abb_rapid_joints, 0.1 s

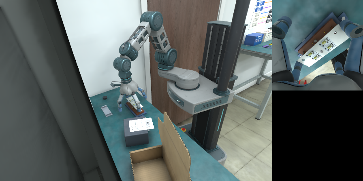R joints 62 -86 21 112 -3 54 -164, 434 -1 857, -12 -2 -99, -97 -18 13, 157, tips 0 -88 158, 79 0 158, 0 88 157, -77 0 158. Torso joints 542. Base. Camera 605 732 1405, -22 -82 -52, -95 31 -9
MoveAbsJ [62.0,-86.3,21.1,111.9,-2.8,54.1,-164.3], vmax, fine, tool0;
g_MoveTo 157.3;
Set_thumb [0.0,-88.3,157.6];
Set_index [79.0,0.0,158.3];
Set_middle [0.0,88.1,157.4];
Set_ring [-76.6,0.0,158.2];
Set_torso [542.0];
Set_base [0.0,0.0,0.0];

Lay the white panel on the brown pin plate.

MoveAbsJ [62.0,-86.3,22.1,112.3,-2.6,52.6,-164.9], vmax, fine, tool0;
Set_index [75.4,0.0,159.5];
Set_middle [0.0,88.3,157.3];
Set_ring [-72.7,0.0,158.7];
